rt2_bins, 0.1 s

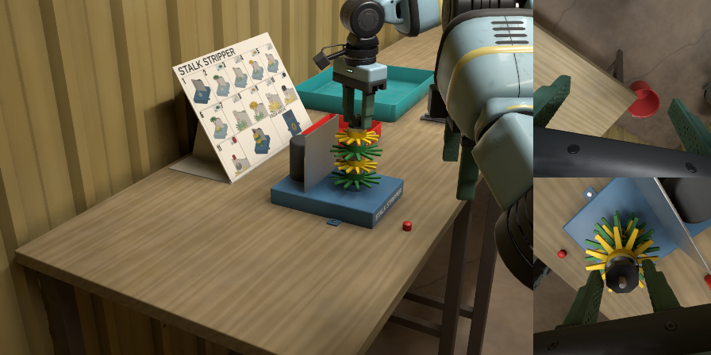R 549 -390 196, 0 0 -100, 64 -77 0, 44. L 428 57 287, 0 0 -100, 0 100 0, 110. Base. Camera 586 820 629, 11 -90 -42, -99 -12 -2

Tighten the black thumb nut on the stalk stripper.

0 128 128 128 128 129 174 152 128 128 128 128 128 128 0 128 128 128
